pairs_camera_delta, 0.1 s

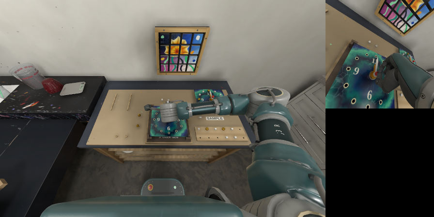R 37 46 654, 0 59 81, 26 -78 57, 0, tips 17 39 107, 19 52 108, 7 44 74, -10 41 66, -21 39 60. Base. Head 0 54. Camera 1455, 0 -59 -81

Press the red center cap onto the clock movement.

position x=+0 y=+3 z=+4 grip=+1 thumb thumb_x=+0 thumb_y=+4 thumb_z=+0 index index_x=+0 index_y=-1 index_z=-1 middle middle_x=+0 middle_y=+0 middle_z=+0 ring ring_x=+0 ring_y=+0 ring_z=+0 little little_x=+0 little_y=+0 little_z=+0 | base forward=+0 left=+0 turn_left=+0.0
